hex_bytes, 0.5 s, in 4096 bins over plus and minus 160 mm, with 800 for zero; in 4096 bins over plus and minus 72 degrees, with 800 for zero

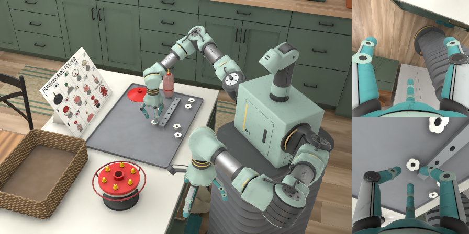R -96 1300 1616, 0 100 0, 98 0 -21, 46, tips 0 -30 146, 27 16 146, -27 15 146. L 86 1037 886, 0 100 0, -47 0 88, 142, tips 0 82 147, 71 -41 147, -71 -41 147. Base. Camera 1362, 1 63 78, 100 -1 0

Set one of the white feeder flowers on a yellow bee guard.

8348098637FF7F77F2AD58008008008008008008008008008057FF803800800800000800800800800800800800800800800800800
